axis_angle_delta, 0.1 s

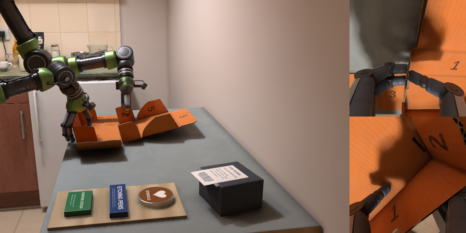R 387 -28 21, -3 -4 -100, -65 -76 5, 65, tips 0 -41 145, 12 41 147, -12 41 147. L 564 137 45, -3 -6 -100, 2 -100 6, 0, tips 0 7 128, 12 -7 130, -12 -7 130. Base. Camera 523 -1341 444, 15 95 -27, 99 -16 0

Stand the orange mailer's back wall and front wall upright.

right position: 0.1 -0.2 -0.9; rotation: -0.41 0.51 0.76 3.2; gripper: 8.2; thumb: 0.0 -1.0 0.1; index: 0.0 0.8 -0.1; middle: 0.0 0.7 0.0
left position: -1.7 -0.1 0.6; rotation: -0.09 -1.00 0.00 16.8; thumb: 0.0 -1.4 -1.1; index: 0.0 1.0 -0.7; middle: 0.0 1.2 -0.8
base: 0.0 0.0 0.0
